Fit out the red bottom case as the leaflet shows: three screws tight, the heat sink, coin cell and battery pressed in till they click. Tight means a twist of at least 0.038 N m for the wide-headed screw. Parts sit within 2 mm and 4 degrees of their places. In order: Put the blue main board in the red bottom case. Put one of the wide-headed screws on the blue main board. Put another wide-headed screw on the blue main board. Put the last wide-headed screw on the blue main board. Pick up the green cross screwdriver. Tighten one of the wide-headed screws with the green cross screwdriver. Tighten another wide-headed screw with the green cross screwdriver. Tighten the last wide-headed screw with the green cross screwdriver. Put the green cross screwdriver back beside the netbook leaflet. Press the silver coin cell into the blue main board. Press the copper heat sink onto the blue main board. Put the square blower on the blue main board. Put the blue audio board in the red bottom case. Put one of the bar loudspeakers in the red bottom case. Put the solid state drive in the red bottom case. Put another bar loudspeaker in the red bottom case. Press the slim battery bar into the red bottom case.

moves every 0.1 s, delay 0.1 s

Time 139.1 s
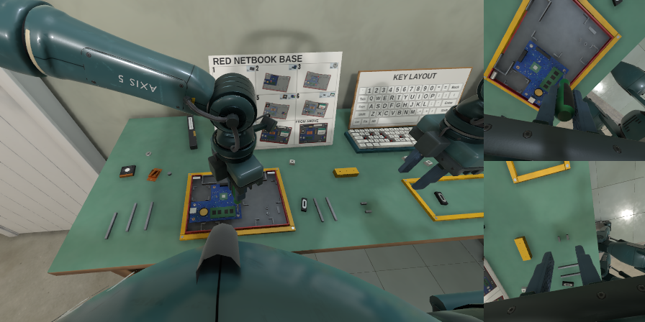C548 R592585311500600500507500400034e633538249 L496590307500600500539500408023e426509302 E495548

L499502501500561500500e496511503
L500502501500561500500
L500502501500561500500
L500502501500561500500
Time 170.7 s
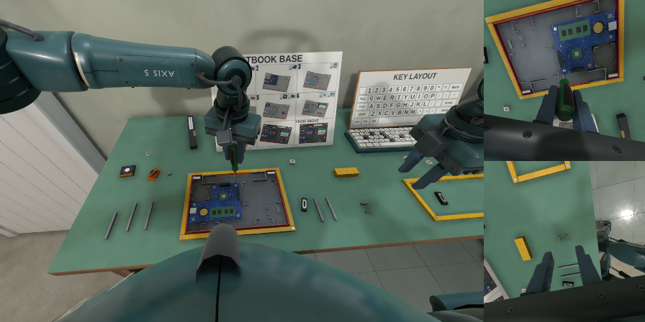C548 R592585311500600500507500400034e633538249 L494589331500600500407500536023e426522305 E495548

L500499500500453500500
L499500500500442500500
L499499499500440500500e503489498
L500499499500440499500
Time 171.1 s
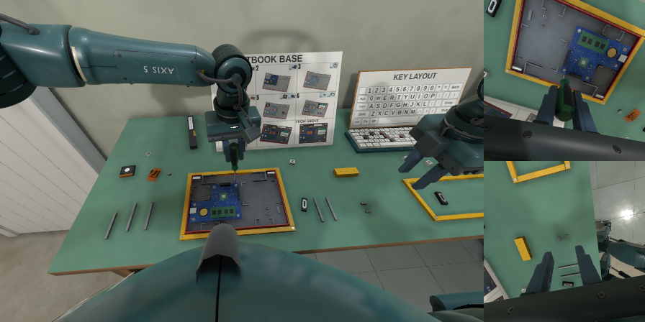C548 R592585311500600500507500400034e633538249 L494589331500600500405500470023e426520305 E495548

L500500499500440499500
L499501499499440499500e502489497
L500500499499440500500
L500499499500440500500
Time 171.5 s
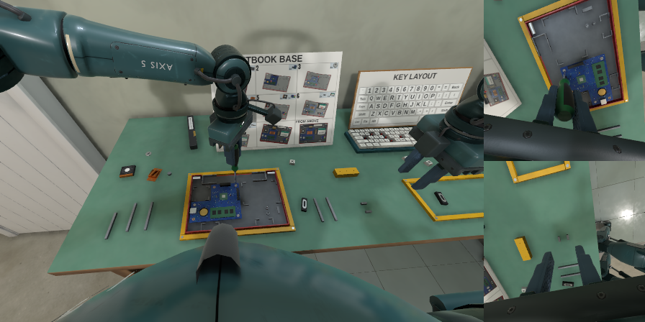C549 R592585311500600500507500400034e633538249 L494589331501600500464500407023e427516304 E495548

L500499499500440500500
L501500499500440500500
L501500499500440500500e507486496
L501500499500440499500
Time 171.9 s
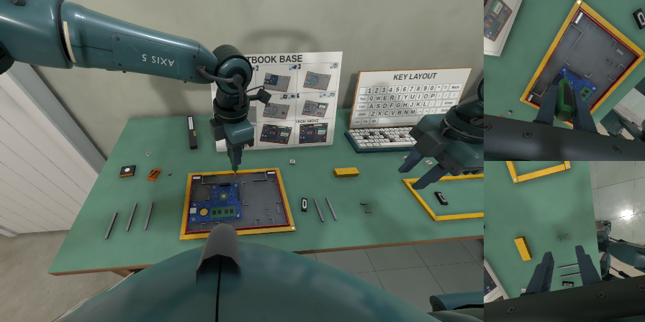C548 R592585311500600500507500400034e633538249 L494589331500600500551500414023e429511303 E495548

L501500500500440499500
L501500500500440500500e510486495
L501500500500440500500
L501499500500440500500
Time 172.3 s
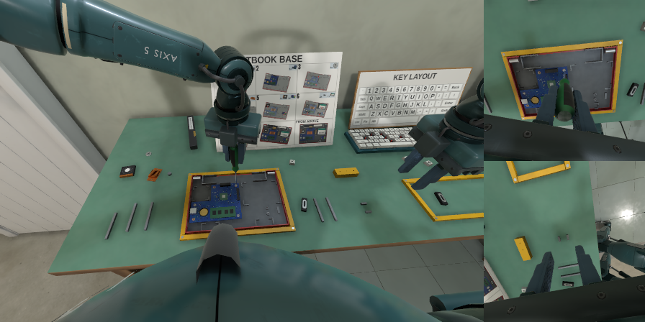C549 R592586311500600500507500400034e633538249 L495589330500600501599500486023e432505301 E495548

L501500500499440500500e513485493
L501500501499440500500
L501500501500440500500
L500499501500440500500
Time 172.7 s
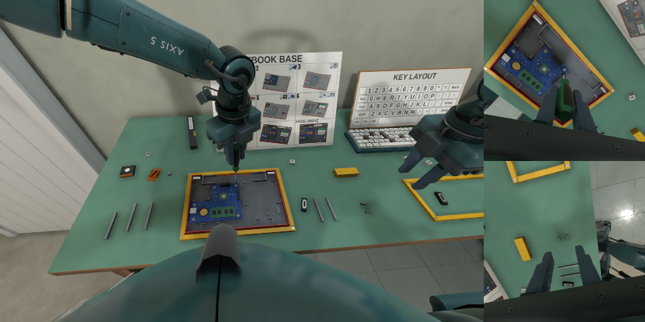C548 R592585311500600500507500400034e633538249 L495589331500600500573500569023e438499298 E495548

L500499501500444500500
L500500501500465500500
hold
hold
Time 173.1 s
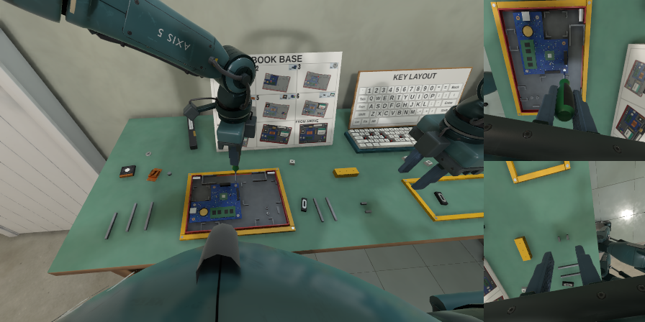C548 R592585311500600500507500400034e633538249 L495589331500600500516500599023e443494295 E495548

hold
L500502500500500500500
L500505500500503500500
L500504500500524500500
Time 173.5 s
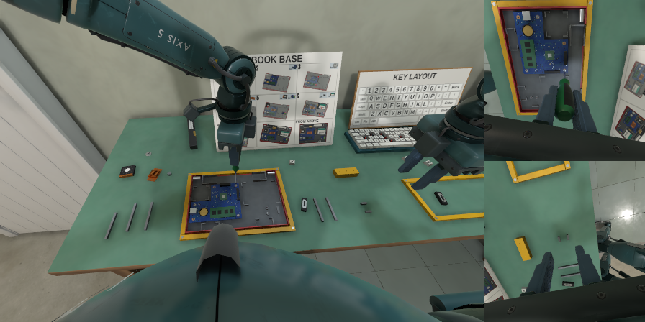C548 R592585311500600500507500400034e633538249 L495590331500600500517500599023e444494295 E495548

L500502499500547500500
L499501499500558500500
L499501499500560500500
L499501499500561500500
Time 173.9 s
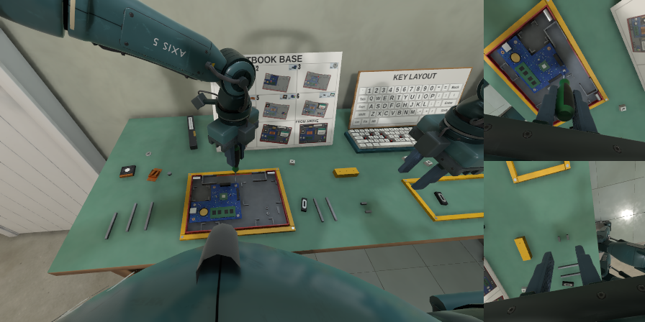C548 R592585311500600500507500400034e633538249 L495590331500600500575500566023e439499298 E495548

L499501499500561500500e488513506
L499501500500560500500
L499501500500560500500
L499501500500560500500
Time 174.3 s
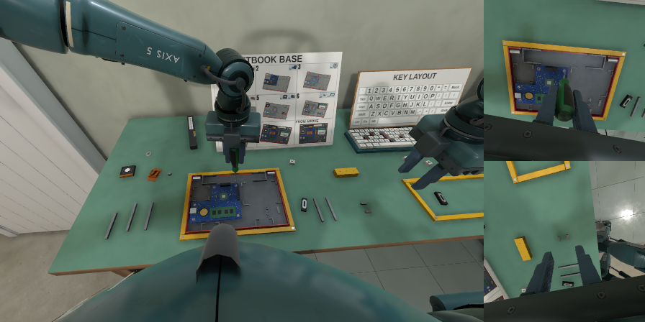C548 R592585311500600500507500400034e633538249 L495590331500600501598500482023e434504301 E495548

L499501500500560500500
L499501500500560500500
L499501500500560500500e494511503
L499501501500560500500
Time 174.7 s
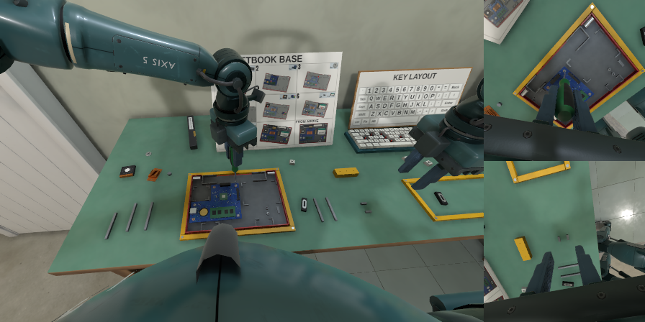C548 R592585311500600500507500400034e633538249 L494590331500600501548501412023e429511303 E495548

L500501501500560501500
L500501501500560501500
L500501501500560500500
L500501501500560500500e497509502
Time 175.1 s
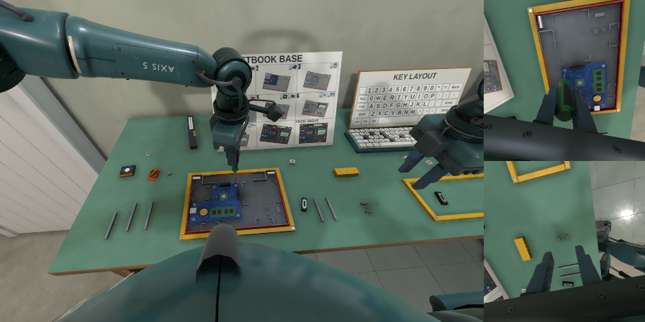C548 R592585311500600500507500400034e633538249 L494590331500600501461501408023e427516304 E495548

L500501501500560500500
L501501501500560501500
L501501501500560501500
L501501500500560500500e500507502
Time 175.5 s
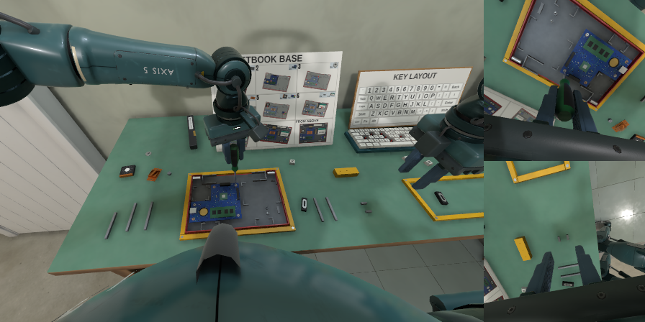C548 R592585311500600500507500400034e633538249 L494590332500600500404500473023e426520305 E495548

L501501500500556500500
L500498500500536500500
L500496500500509500500
L500497500500477500500
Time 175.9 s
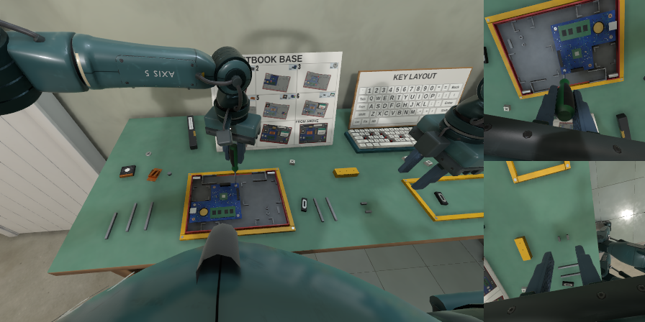C548 R592585311500600500507500400034e633538249 L494590332501600500407501536023e426523305 E495548

L500499499500453500500
L499500500500442500500e502490498
L499499500500440500500
L499499499500440500500
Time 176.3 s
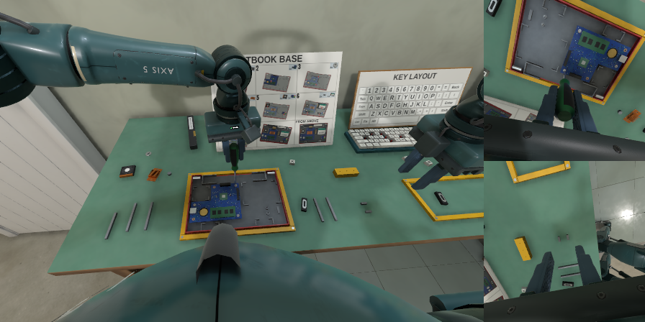C548 R592585311500600500507500400034e633538249 L494589332500600501405500469023e426520305 E495548

L500500499500440499500
L500500499500440499500e503489497
L500500499499440500500
L500499499499440500500
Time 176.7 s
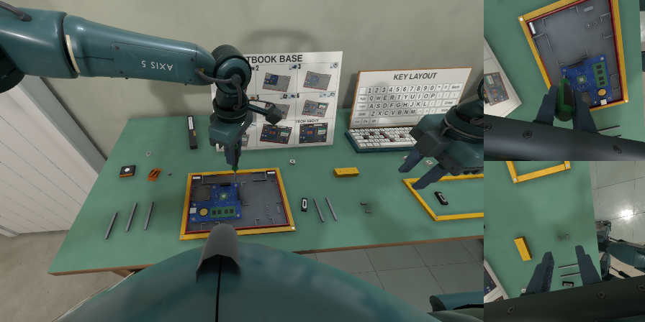C549 R592585311500600500507500400034e633538249 L494589331500600500465501406023e427516304 E495548

L500499499500440500500e504486496
L500500499500440500500
L501500499500440500500
L501500500500440500500
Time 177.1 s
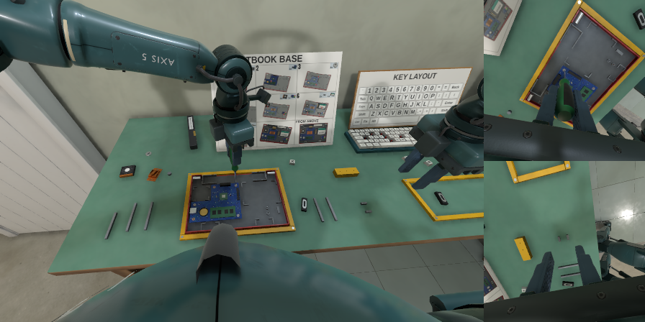C548 R592585311500600500507500400034e633538249 L494589331500600500551500414023e429511303 E495548

L501499500500440500500e508485495
L501500500500440500500
L501500500500440500500
L501500500500440499500
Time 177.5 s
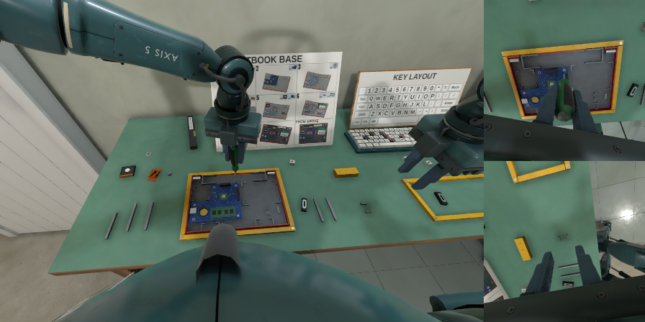C548 R592586311500600500507500400034e633538249 L495589331500600500599500487023e433505301 E495548

L501500500500440500500e513484492
L501500500500440500500
L501499501500440500500
L500500501500441500500
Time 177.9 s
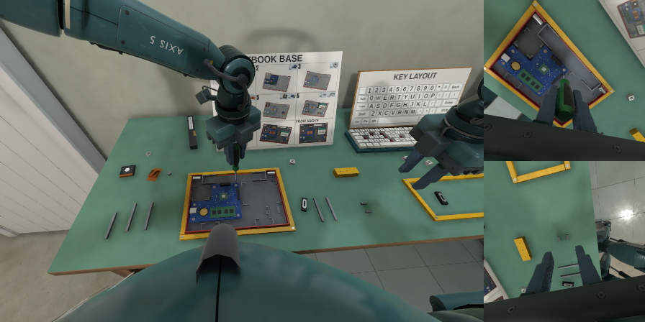C548 R592585311500600500507500400034e633538249 L495589331500600500572500569023e438499298 E495548

L500500502500445500500
L500500501500465500500
L500499500500487500500
hold
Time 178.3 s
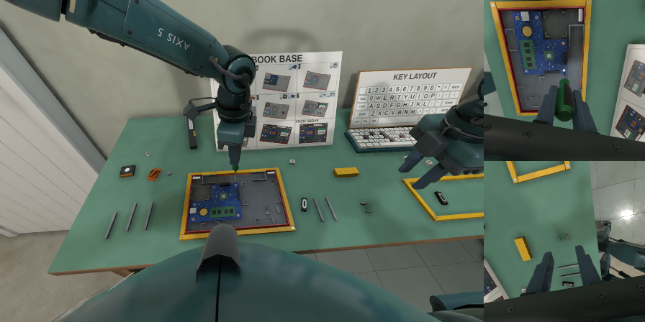C548 R592585311500600500507500400034e633538249 L495589331500600500516500599023e444494295 E495548

L500500500
L500501500
L500503500
L500505500500504500500
L500504499500525500500
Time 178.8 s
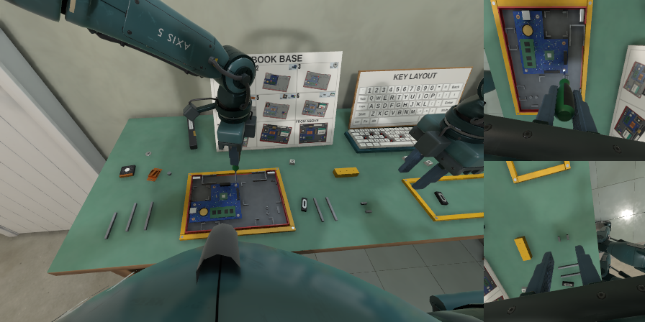C548 R592585311500600500507500400034e633538249 L495589331500600500516500599023e444494295 E495548

L500502499500548500500
L499502499499558500500
L499502499499560500500
L499502499500561500500
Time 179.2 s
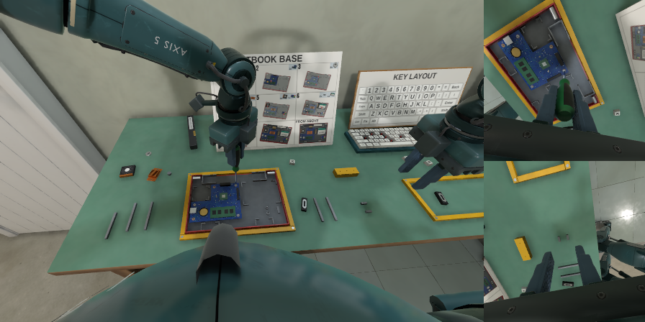C548 R592585311500600500507500400034e633538249 L495590331500600500567500574023e439499298 E495548

L499502499500561500500e488513506
L499502499499561500500
L499502500500561500500
L498502500500560500500
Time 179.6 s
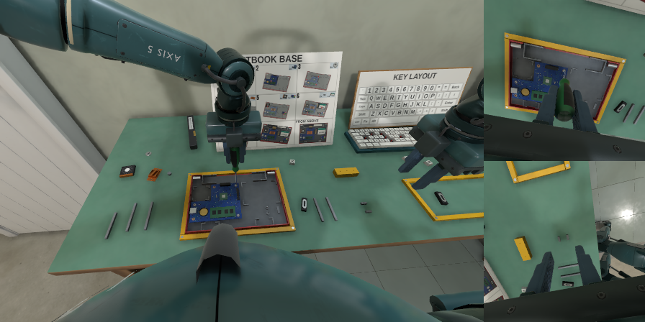C548 R592585311500600500507500400034e633538249 L495590331500600500600500493023e434504301 E495548

L498502500500560500500
L499502500500561500500
L499502500500561500500e494512504
L499502501500561500500
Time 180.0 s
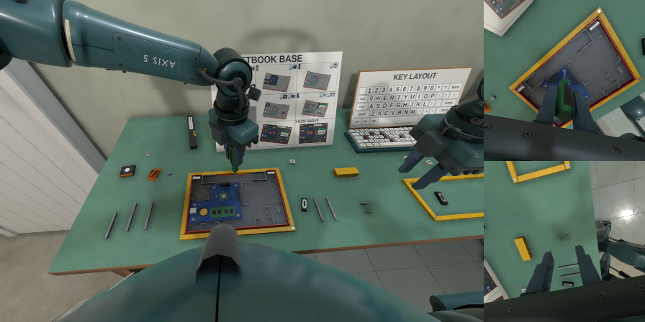C548 R592585311500600500507500400034e633538249 L494590331500600500558500418023e430511303 E495548

L499502501500561500500
L499502501500561500500
L500502501500561500500
L500502501500561501500e499509502
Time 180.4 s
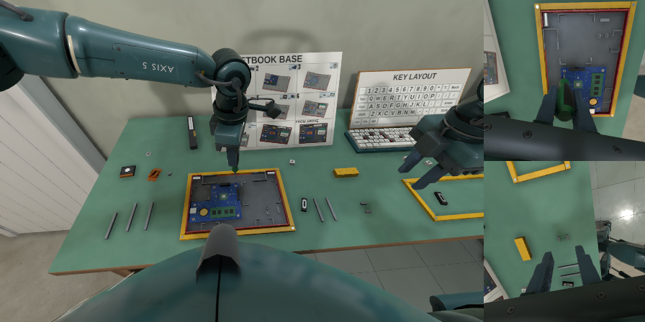C548 R592585311500600500507500400034e633538249 L494590331501600500472500404023e427516304 E495548

L500502501500561501500
L500502501500560500500
L500502500500560500500
L501502500500561500500e500507502
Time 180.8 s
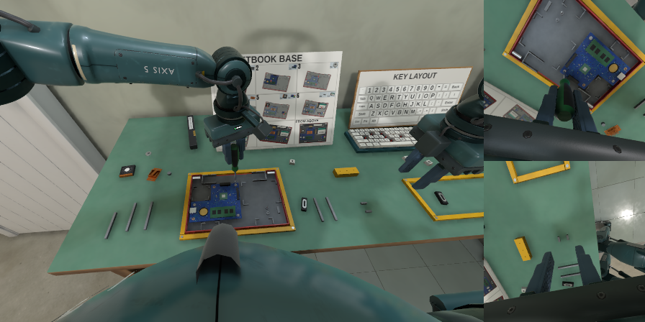C548 R592585311500600500507500400034e633538249 L494590332500600500407500462023e426520305 E495548

L501501500500557500500
L500499500500536500500
L500497500500510500500
L500497500500478500500
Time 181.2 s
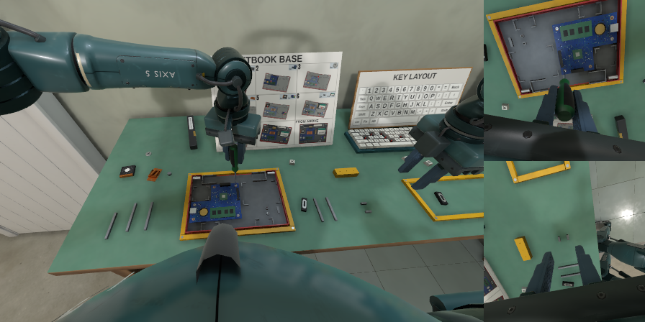C548 R592585311500600500507500400034e633538249 L494590332500600500406501535023e426523306 E495548

L500498500500453500500
L499500499500442500500
L499500499500440500500e503489498
L499499500499440500500
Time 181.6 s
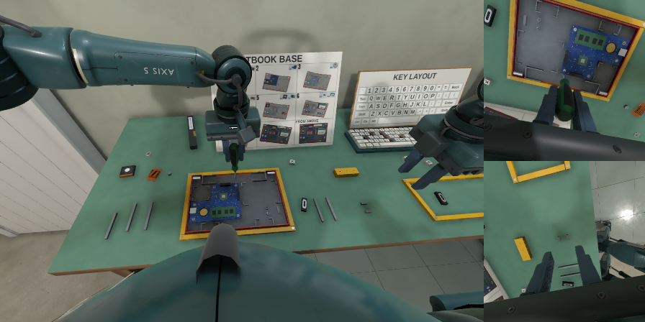C548 R592585311500600500507500400034e633538249 L494589331500600500402500480023e426521305 E495548

L500499499499440500500
L500500499500440500500
L500500499500440500500e504488497
L499500499500440500500
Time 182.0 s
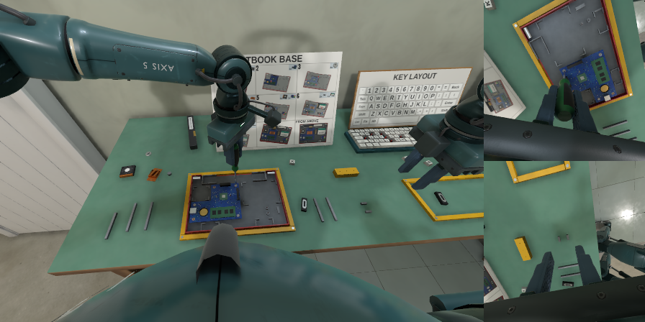C549 R592585311500600500507500400034e633538249 L494589331500600500454500411023e427517304 E495548

L500500499500440500500
L501500499500440500500e506487496
L501500499500440500500
L501499499500440500500
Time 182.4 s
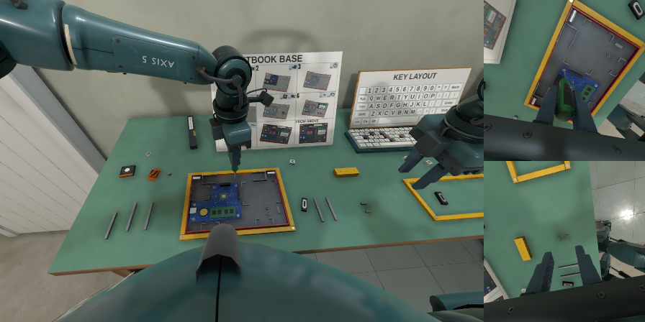C548 R592585311500600500507500400034e633538249 L494589331500600500541500409023e429511303 E495548

L501499500500440500500
L501500500500440500500e510485495
L501500500500440500500
L501500500500440500500
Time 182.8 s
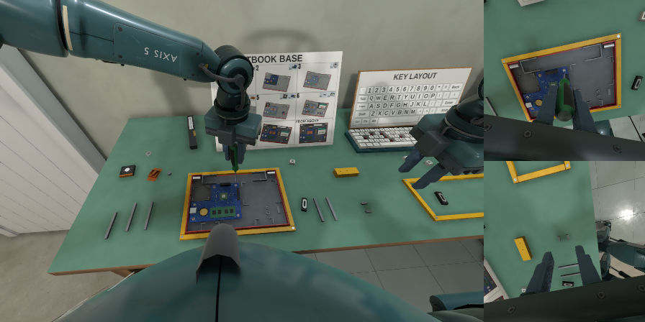C549 R592585311500600500507500400034e633538249 L495589330500600500597500475023e433505301 E495548

L501500501500440500500
L500500501500440500500e514485492
L501500501500440500500
L501499501500440500500
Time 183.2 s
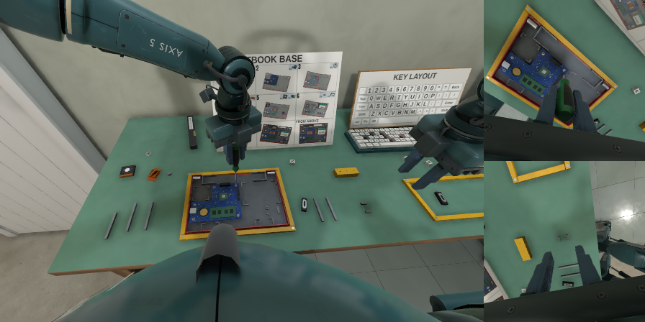C548 R592585311500600500507500400034e633538249 L495589331500600500580500560023e438499298 E495548

L500499501500444500500
L500500501500465500500
hold
L500500500500498500500
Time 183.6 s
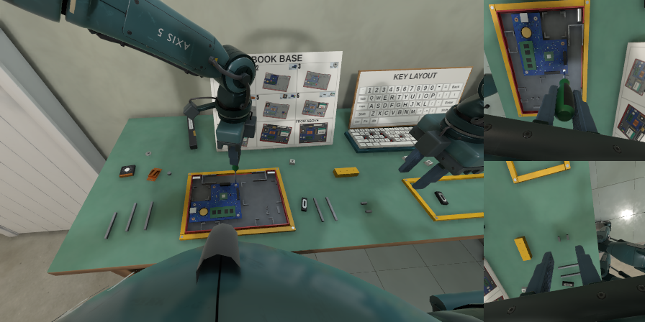C548 R592585311500600500507500400034e633538249 L495589331500600500517500598023e444494295 E495548

hold
hold
L499502500
L499504500500505499500
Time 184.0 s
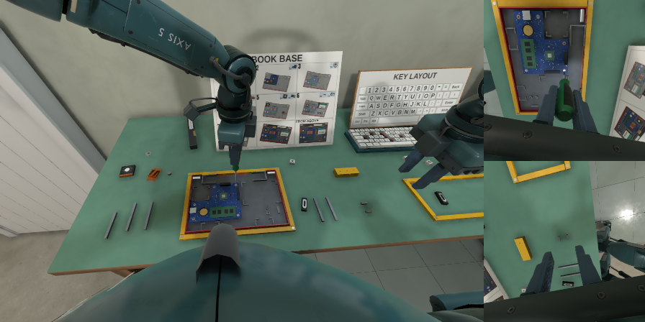C548 R592585311500600500507500400034e633538249 L495589331500600500515500599023e444494295 E495548

L499504499500526499500
L500502499500547500500
L500502499500558500500
L499502499500561500500
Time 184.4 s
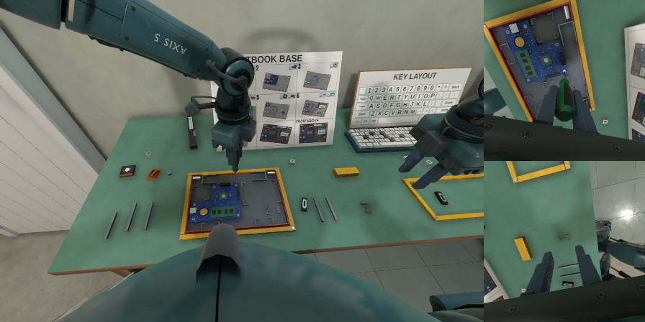C548 R592585311500600500507500400034e633538249 L495590331500600500549500587023e441497297 E495548

L499502499500561500500
L499501499500560500500e488514507
L499501499499560500500
L499502499500561500500
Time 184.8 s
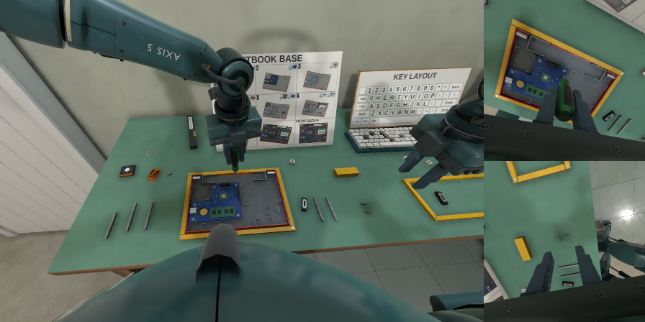C548 R592585311500600500507500400034e633538249 L495590331500600500599500516023e434503300 E495548

L499501500500561500500
L499501500500560500500e492513504
L499501500500560500500
L499501500500560500500
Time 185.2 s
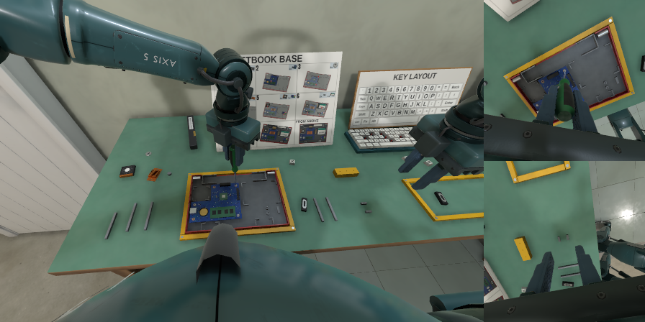C548 R592585311500600500507500400034e633538249 L494590331500600500574500432023e430509302 E495548

L499501500500560500500
L500501501500560500500e495511503
L500501501500560500500
L500501501500560500500
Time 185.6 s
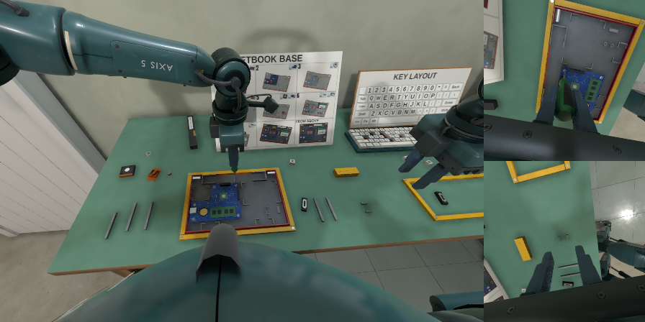C548 R592585311500600500507500400034e633538249 L494590331500600501493501400023e428514304 E495548

L500501501500560500500
L501501500500561500500e498509502
L501501500500560500500
L501501500500560501500
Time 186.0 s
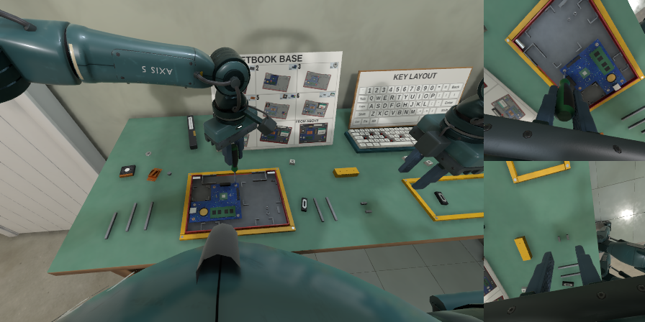C548 R592585311500600500507500400034e633538249 L494590331501600500418501443023e426519305 E495548

L501501500500560501500
L501501500500556500500
L500499500499535500500
L500496500499509500500e500496499
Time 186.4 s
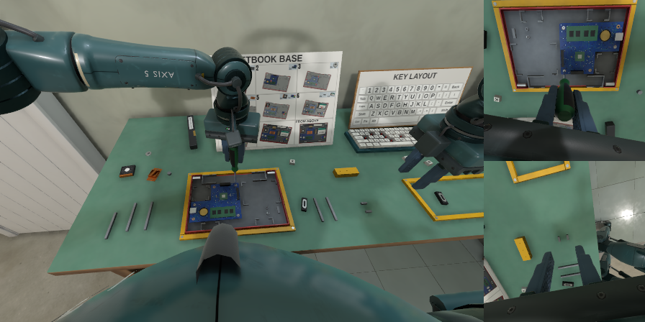C548 R592585311500600500507500400034e633538249 L494590331500600500404500527023e425523306 E495548

L500496500500478500500
L500498500500453500500
L499500500500442500500
L499500500500440500500e502490498
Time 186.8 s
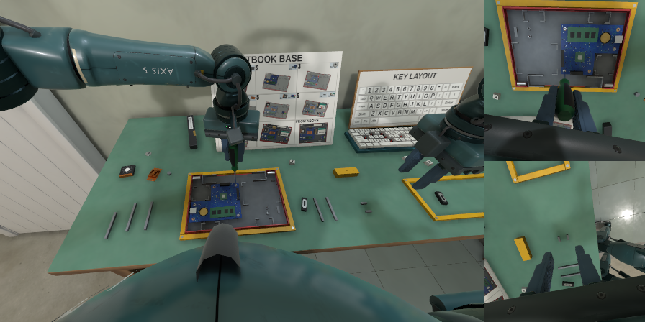C548 R592585311500600500507500400034e633538249 L494589331500600500400500503023e426521305 E495548

L499500499500440500500
L500499499500440500500
L500500499499440500500e503489497
L500500499499440500500
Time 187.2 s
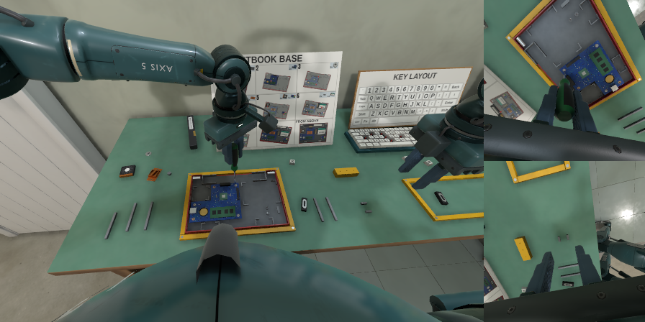C548 R592585311500600500507500400034e633538249 L494589331500600500435500424023e426517304 E495548

L500499499500440500500
L500500499500440500500
L500500499500440500500e505488497
L500500499500440500500
